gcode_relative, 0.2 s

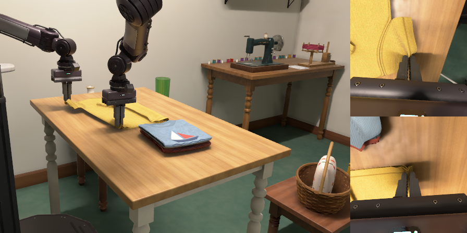R 286 -160 806, -2 0 -100, -100 0 2, 4. L 207 153 829, -2 0 -100, -100 1 2, 3. Base. Camera -223 -1171 1211, 57 76 -32, 81 -59 5

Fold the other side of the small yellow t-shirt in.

T1 G91 G1 X3.0 Y-0.2 Z4.3 A0.4 B1.8 C0.0 S0.0
T2 G91 G1 X7.9 Y-0.6 Z13.6 A0.1 B1.7 C0.0 S0.0
